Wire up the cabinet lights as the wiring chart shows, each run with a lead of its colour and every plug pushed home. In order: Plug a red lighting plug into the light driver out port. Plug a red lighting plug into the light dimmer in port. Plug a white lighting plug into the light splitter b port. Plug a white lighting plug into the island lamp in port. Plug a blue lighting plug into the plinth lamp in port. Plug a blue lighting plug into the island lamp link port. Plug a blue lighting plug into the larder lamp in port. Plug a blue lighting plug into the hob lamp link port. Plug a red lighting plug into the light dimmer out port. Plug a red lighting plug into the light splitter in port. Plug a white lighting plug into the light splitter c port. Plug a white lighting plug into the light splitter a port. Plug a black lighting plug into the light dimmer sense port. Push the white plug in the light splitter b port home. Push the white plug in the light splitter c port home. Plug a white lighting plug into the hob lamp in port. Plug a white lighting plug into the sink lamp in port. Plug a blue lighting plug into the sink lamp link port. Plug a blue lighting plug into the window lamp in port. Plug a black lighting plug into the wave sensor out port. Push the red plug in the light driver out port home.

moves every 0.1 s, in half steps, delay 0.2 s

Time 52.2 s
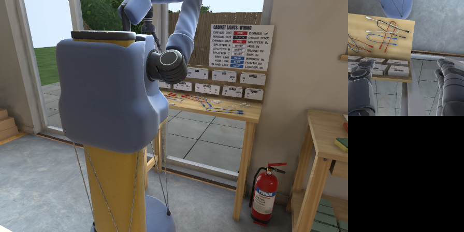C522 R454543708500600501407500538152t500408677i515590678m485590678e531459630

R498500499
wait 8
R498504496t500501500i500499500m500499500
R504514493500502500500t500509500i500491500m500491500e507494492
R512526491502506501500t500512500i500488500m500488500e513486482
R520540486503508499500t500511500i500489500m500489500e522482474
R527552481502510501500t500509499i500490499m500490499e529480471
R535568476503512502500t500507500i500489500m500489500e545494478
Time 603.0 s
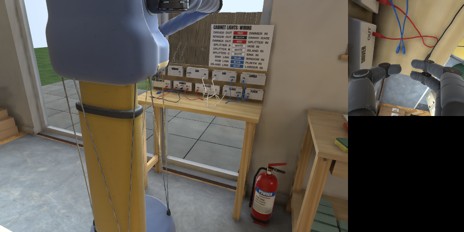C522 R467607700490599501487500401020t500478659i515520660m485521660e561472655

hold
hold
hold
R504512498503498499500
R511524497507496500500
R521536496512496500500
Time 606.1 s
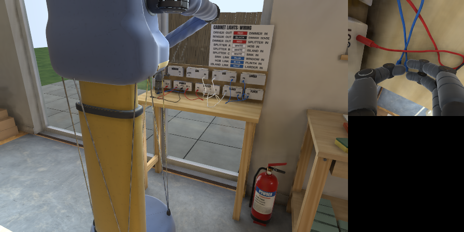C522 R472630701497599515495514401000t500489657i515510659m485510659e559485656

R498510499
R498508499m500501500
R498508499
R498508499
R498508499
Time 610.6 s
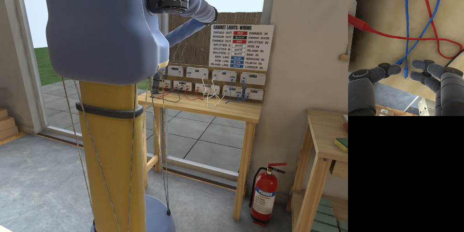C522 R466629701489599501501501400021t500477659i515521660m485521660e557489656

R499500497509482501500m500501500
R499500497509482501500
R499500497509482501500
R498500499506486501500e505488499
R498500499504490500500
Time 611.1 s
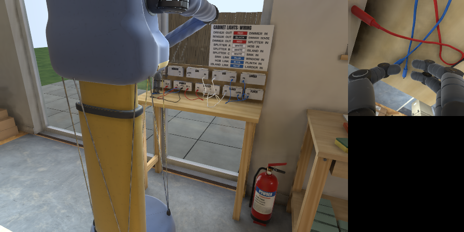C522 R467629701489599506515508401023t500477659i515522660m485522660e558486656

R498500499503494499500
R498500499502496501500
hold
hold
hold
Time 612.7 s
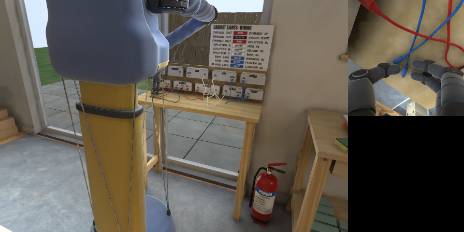C522 R464632700488599508520510403023t500477659i515522660m485522660e556488657

R494506499
R494506499
R494506499
R494508499
R498500499
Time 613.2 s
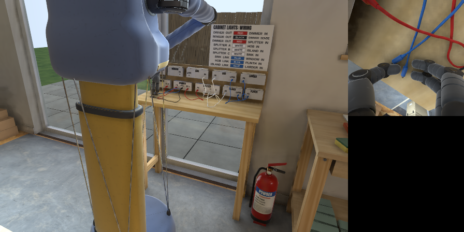C522 R462633700488599508520510403022t500477659i515521659m485522660e555489657

R500500500i500501502
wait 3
R498502499
Rt500505500i500496501m500495500
R500502500
Rt500505500i500495500m500495500
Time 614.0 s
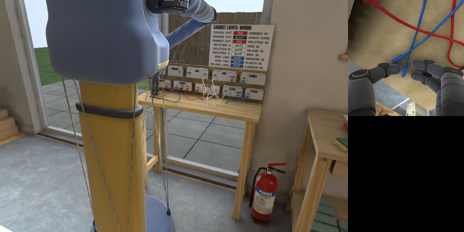C522 R462633700488599508520510403021t500477659i515521660m485521660e555489657

Rt500503500i500495500m500495500
Rt500503500i500495500m500495500
Rt500503500i500495500m500495500
Rt500504500i500495500m500495500
Rt500504500i500495500m500495500
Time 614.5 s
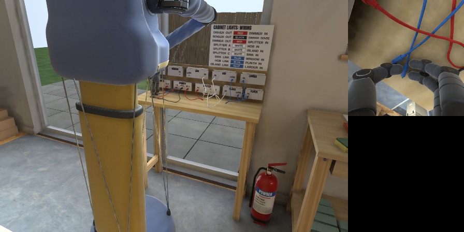C522 R463633700488599508520510403008t500483659i515514660m485514660e555489657

Rt500504500i500495500m500495500
Rt500500499i500499500m500499499
Rt500504497i500497498m500496497
R498504499t500507495i500495497m500493496
Rt500509495i500493496m500492496
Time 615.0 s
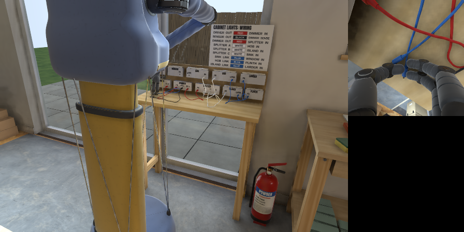C522 R463633700488599508520510403003t500485660i515510661m485511661e556489657

Ri500494497
hold
R498504499
hold
hold
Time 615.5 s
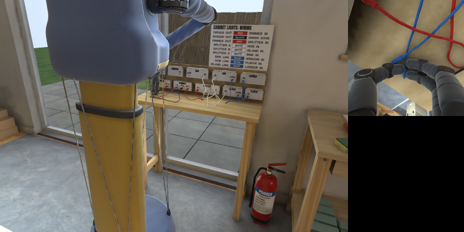C522 R463634700488599508520510403002t500486659i515509659m485511661e556489657

R497502498
hold
hold
R498504499
hold
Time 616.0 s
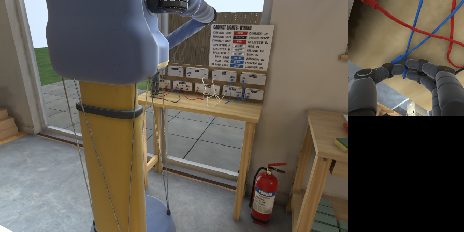C522 R463634700488599508520510403002t500486659i515509659m485511661e556489657

hold
R498502499
hold
hold
hold
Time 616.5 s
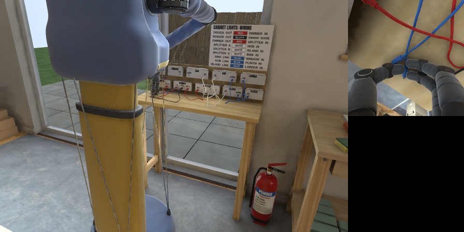C522 R463634700488599508520510403002t500486659i515509659m485511661e556489657

hold
hold
hold
hold
hold
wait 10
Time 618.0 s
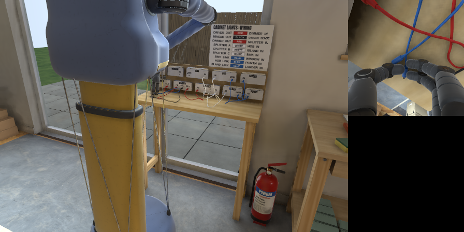C522 R463634700488599508520510403002t500486659i515509659m485511661e556489657

hold
hold
hold
hold
hold
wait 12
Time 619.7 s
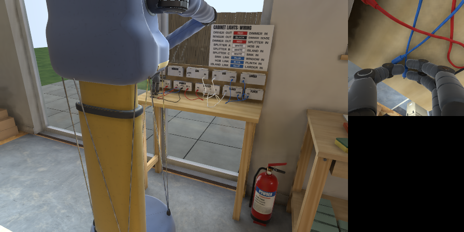C522 R463634700488599508520510403002t500486659i515509659m485511661e556489657

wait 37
R489500498t500510495i500494497m500491496
R481496500t500514492i500490495m500487493
R469492501t500515490i500489494
R460486502t500515490m500486492
R446478501
R436472502
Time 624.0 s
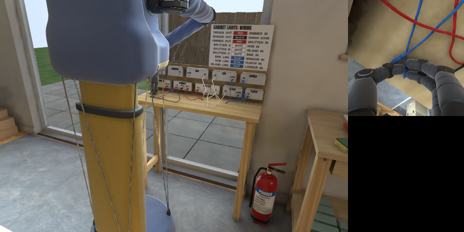C522 R458632700488599508520510403001t500486659i515509660m485512661e552489658

R433466503498508499500
R432462504498516499500
R439460506497518498500e450484517
R439456506497518498500e451480515
R440454507497520498500e455482513
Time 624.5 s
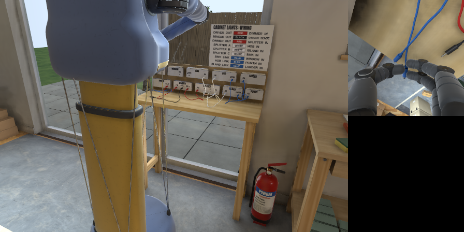C522 R442623702488599508513509401001t500486659i515509660m485512661e540486663

R443450506496520500500e455482513
R446450505496520500500e462480510
R450444506498522499500
R456442504497520498500
R461438503496520500500
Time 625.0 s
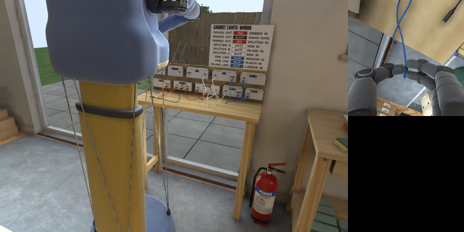C522 R426608704490599506492506400001t500486659i515509660m485512661e528481666

R463434504497520501500
R468434502497520501500
R474438501496518500500
R476442502496518500500
R478456501497514501500
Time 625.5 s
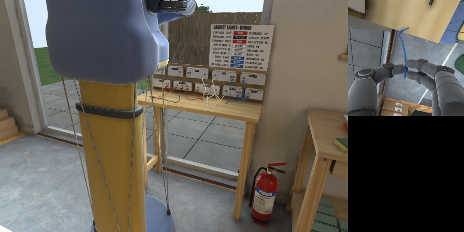C522 R418593705490599505476503403001t500486659i515508660m485512661e523474668

R486470501497508501500
R492486498500504500500
R497496498500502500500
hold
hold
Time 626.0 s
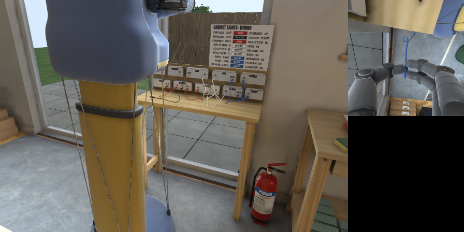C522 R414584705490599504467501406001t500486659i515508660m485512661e521471668

hold
hold
hold
R500502496e503492499
hold
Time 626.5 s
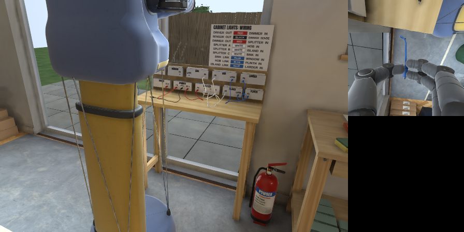C522 R414584705490599504467500406001t500486659i515508660m485512661e521471668

hold
hold
R500502500
hold
hold
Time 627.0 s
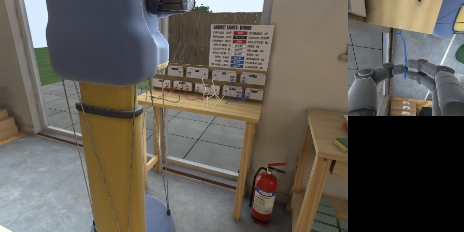C522 R414584705490599504467500406001t500486659i515508660m485512661e521470668

hold
hold
hold
hold
hold
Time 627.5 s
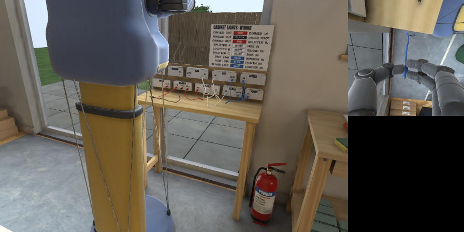C522 R414584705490599504467500406001t500486659i515508660m485512661e521470668

hold
hold
hold
hold
hold
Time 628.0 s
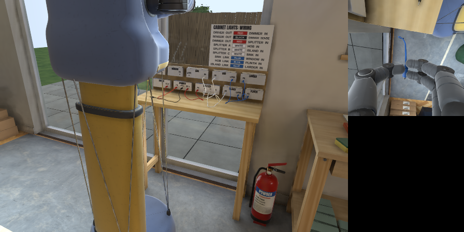C522 R414584705490599504467500406001t500486659i515508660m485512661e521470668

hold
hold
hold
hold
hold
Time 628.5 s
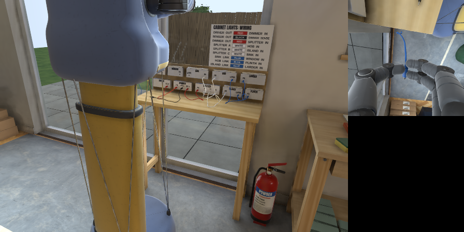C522 R414584705490599504467500406001t500486659i515508660m485512661e521470668

hold
hold
hold
hold
hold
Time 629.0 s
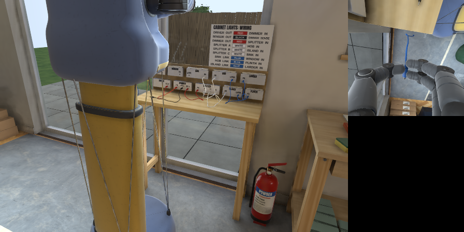C522 R414584705490599504467500406001t500486659i515508660m485512661e521470668

hold
hold
hold
hold
hold
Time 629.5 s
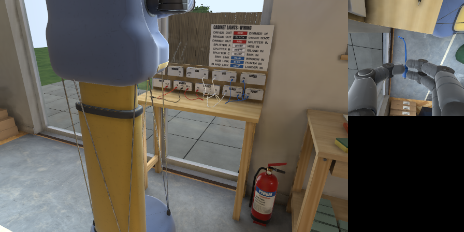C522 R414584705490599504467500406001t500486659i515508660m485512661e521470668

hold
hold
hold
hold
hold
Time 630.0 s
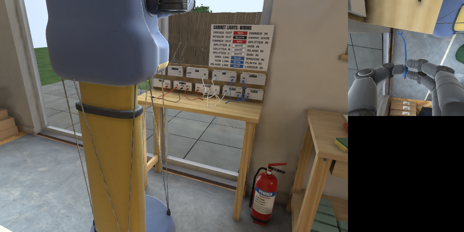C522 R414584705490599504467500406001t500486659i515508660m485512661e521470668

hold
hold
hold
hold
hold
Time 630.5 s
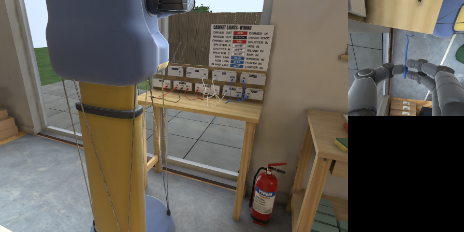C522 R414584705490599504467500406001t500486659i515508660m485512661e521470668

hold
hold
hold
hold
hold
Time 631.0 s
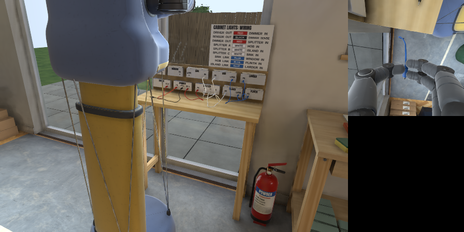C522 R414584705490599504467500406001t500486659i515508660m485512661e521470668

hold
hold
hold
hold
hold
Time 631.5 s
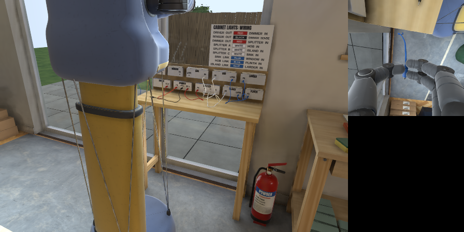C522 R414584705490599504467500406001t500486659i515508660m485512661e521470668

hold
hold
hold
hold
hold
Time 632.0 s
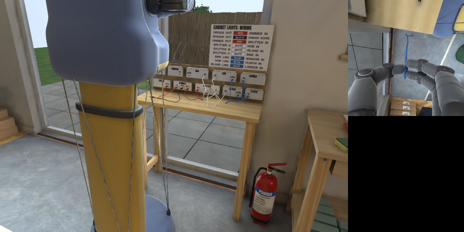C522 R414584705490599504467500406001t500486659i515508660m485512661e521470668

hold
hold
hold
hold
hold
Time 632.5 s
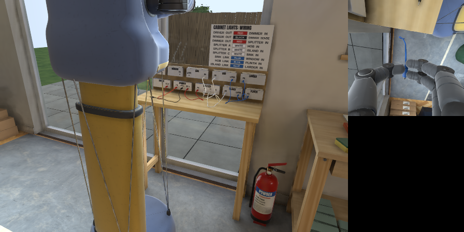C522 R414584705490599504467500406001t500486659i515508660m485512661e521470668

hold
hold
hold
hold
hold
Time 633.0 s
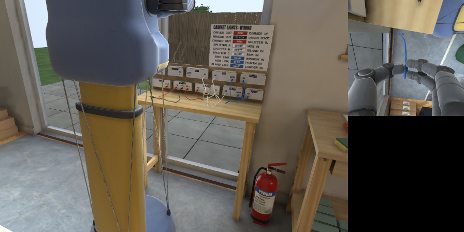C522 R414584705490599504467500406001t500486659i515508660m485512661e521470668

hold
hold
hold
hold
hold
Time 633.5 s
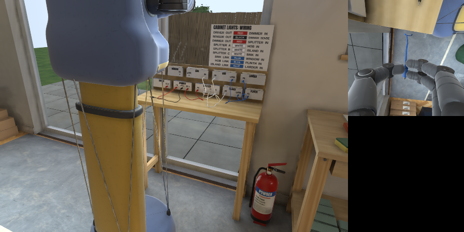C522 R414584705490599504467500406001t500486659i515508660m485512661e521470668

hold
hold
hold
hold
hold
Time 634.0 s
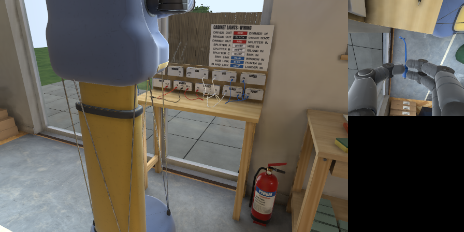C522 R414584705490599504467500406001t500486659i515508660m485512661e521470668

hold
hold
hold
hold
hold
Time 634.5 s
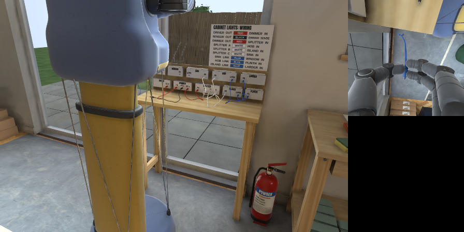C522 R414584705490599504467500406001t500486659i515508660m485512661e521470668

hold
hold
hold
hold
hold
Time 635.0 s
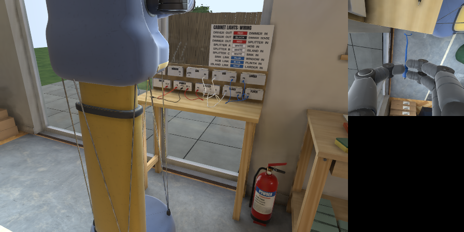C522 R414584705490599504467500406001t500486659i515508660m485512661e521470668

hold
hold
hold
hold
hold
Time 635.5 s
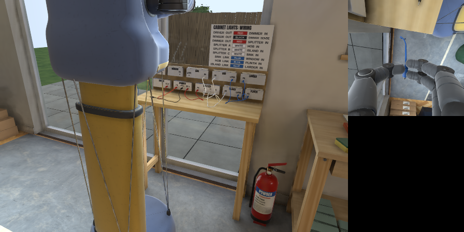C522 R414584705490599504467500406001t500486659i515508660m485512661e521470668

hold
hold
hold
hold
hold
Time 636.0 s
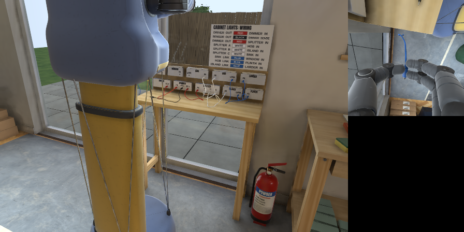C522 R414584705490599504467500406001t500486659i515508660m485512661e521470668

hold
hold
hold
hold
hold
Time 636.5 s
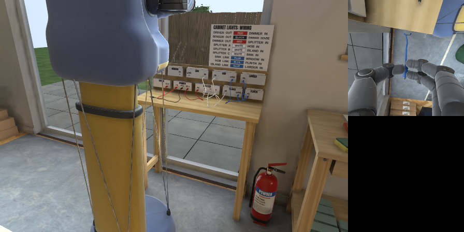C522 R414584705490599504467500406001t500486659i515508660m485512661e521470668

hold
hold
hold
hold
hold
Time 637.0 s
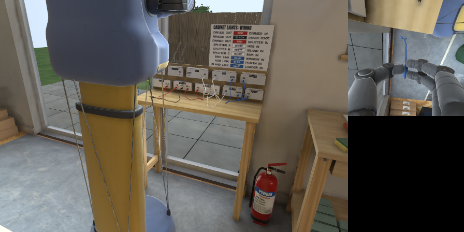C522 R414584705490599504467500406001t500486659i515508660m485512661e521470668

hold
hold
hold
R500492500500504500500
R501480503500508500500
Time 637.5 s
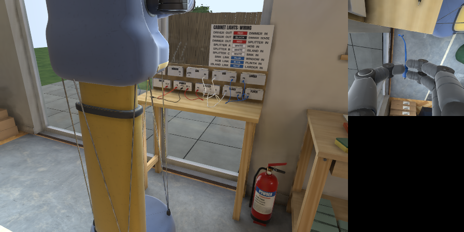C522 R414584705490599504467500406001t500486659i515508660m485512661e521470668

R503466506500514500500
R506454510500520500500e502454497
R509436517500528500500e501428494
R511418520500536500500e501422491
R513406522500542500500e499408486
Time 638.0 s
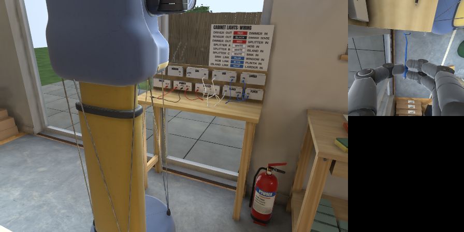C522 R416573708490599506452500412001t500486659i515508660m485511661e522461667

R515398525500544500500e498406483
R514392527500546500500e493394477
R515396525500546500500e495408476
R518396525501546498500e495412474
R524396523500546500500e495410469
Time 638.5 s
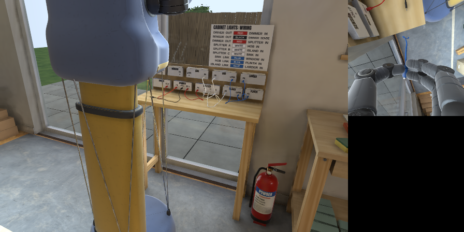C522 R420546715493599510421500438001t500486659i515508660m485511661e521436662

R527396518500546500500e495402462
R531400514500546500500e497410461
R537414508501544498500e505424464
R544432500501538498500e511430462
R551456493500526500500e525448466
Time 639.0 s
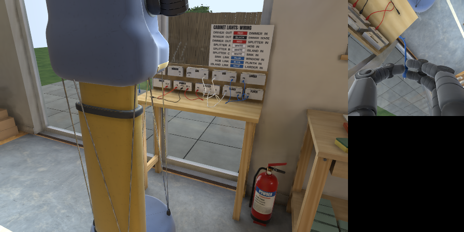C522 R427521719496599512404500473001t500486659i515508660m485511661e521412652

R556474487500514500500e543472474
R562494481e555490481
R563506477
R553512478
R538510483
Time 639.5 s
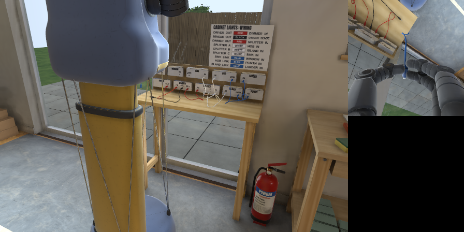C522 R444513716499599513401500490001t500486659i515508660m485511661e534405645

R522508487
R511506493
hold
R499502497
hold
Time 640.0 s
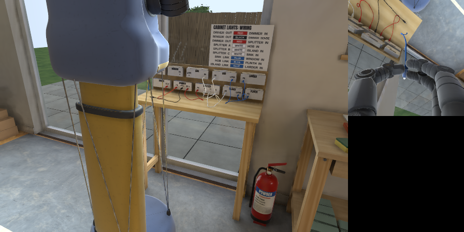C522 R450515714499599513401500489001t500486659i515508660m485511661e540406644

hold
hold
hold
hold
R496500500
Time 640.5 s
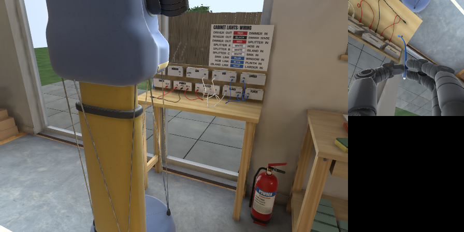C522 R450515713499599513401500489001t500486659i515508660m485511661e540406644

hold
hold
hold
hold
hold
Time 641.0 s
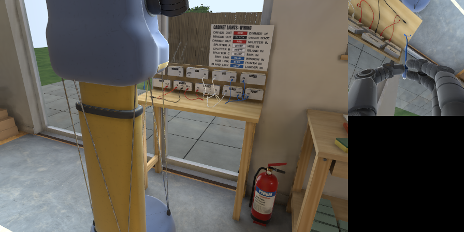C522 R450515714499599513401500489001t500486659i515508660m485511661e540406644

hold
hold
hold
hold
hold
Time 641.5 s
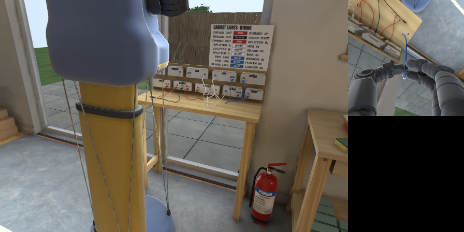C522 R450515714499599513401500489001t500486659i515508660m485511661e540406644

hold
hold
hold
hold
hold
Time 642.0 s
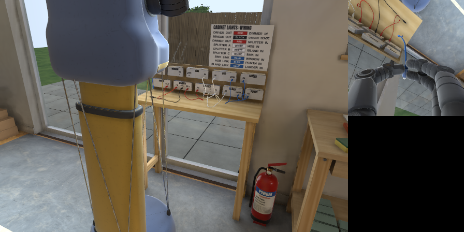C522 R450515714499599513401500489001t500486659i515508660m485511661e540406644

hold
hold
hold
hold
hold
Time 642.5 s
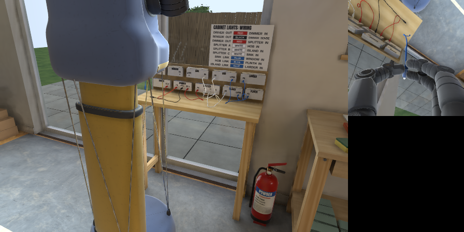C522 R450515714499599513401500489001t500486659i515508660m485511661e540406644

hold
hold
hold
hold
hold
